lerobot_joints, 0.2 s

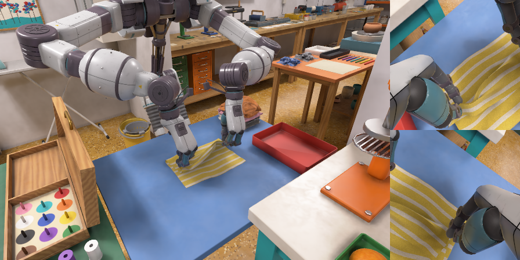R joints 102 57 -98 99 71 -64 47, 699 -305 70, -37 1 -93, 93 0 -37, 0, tips 19 65 147, 31 64 154, 5 66 153. L joints 85 18 -75 89 55 -82 55, 701 -106 66, -38 0 -93, -90 22 37, 0, tips 22 -52 152, 31 -71 155, 5 -68 153. Torso joints 487. Base. Camera 1302 -621 585, -73 46 -51, 55 83 -5
{"right_j1.pos": 102.3, "right_j2.pos": 57.3, "right_j3.pos": -98.1, "right_j4.pos": 99.2, "right_j5.pos": 71.0, "right_j6.pos": -63.7, "right_j7.pos": 47.4, "right_grip.pos": 0, "right_thumb_x.pos": 19.4, "right_thumb_y.pos": 65.5, "right_thumb_z.pos": 146.9, "right_index_x.pos": 31.3, "right_index_y.pos": 63.6, "right_index_z.pos": 153.6, "right_middle_x.pos": 5.4, "right_middle_y.pos": 65.7, "right_middle_z.pos": 153.3, "left_j1.pos": 85.1, "left_j2.pos": 18.3, "left_j3.pos": -75.1, "left_j4.pos": 88.9, "left_j5.pos": 54.5, "left_j6.pos": -82.4, "left_j7.pos": 55.2, "left_grip.pos": 0, "left_thumb_x.pos": 22.4, "left_thumb_y.pos": -51.6, "left_thumb_z.pos": 151.9, "left_index_x.pos": 31.3, "left_index_y.pos": -71.0, "left_index_z.pos": 154.6, "left_middle_x.pos": 4.9, "left_middle_y.pos": -67.6, "left_middle_z.pos": 153.1, "t1.pos": 487.2, "forward.pos": 0.0, "left.pos": 0.0, "turn_left.pos": 0.0}

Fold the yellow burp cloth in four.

{"right_j1.pos": 102.0, "right_j2.pos": 56.5, "right_j3.pos": -98.1, "right_j4.pos": 97.7, "right_j5.pos": 72.0, "right_j6.pos": -64.1, "right_j7.pos": 46.5, "right_grip.pos": 0, "right_thumb_x.pos": 22.4, "right_thumb_y.pos": 69.5, "right_thumb_z.pos": 144.9, "right_index_x.pos": 30.3, "right_index_y.pos": 53.6, "right_index_z.pos": 149.6, "right_middle_x.pos": 5.4, "right_middle_y.pos": 59.7, "right_middle_z.pos": 151.3, "left_j1.pos": 84.9, "left_j2.pos": 18.1, "left_j3.pos": -75.0, "left_j4.pos": 87.9, "left_j5.pos": 54.8, "left_j6.pos": -82.1, "left_j7.pos": 54.6, "left_grip.pos": 0, "left_thumb_x.pos": 26.1, "left_thumb_y.pos": -81.8, "left_thumb_z.pos": 137.6, "left_index_x.pos": 29.0, "left_index_y.pos": -47.7, "left_index_z.pos": 144.5, "left_middle_x.pos": 6.3, "left_middle_y.pos": -58.9, "left_middle_z.pos": 148.8, "t1.pos": 487.2, "forward.pos": 0.0, "left.pos": 0.0, "turn_left.pos": 0.0}
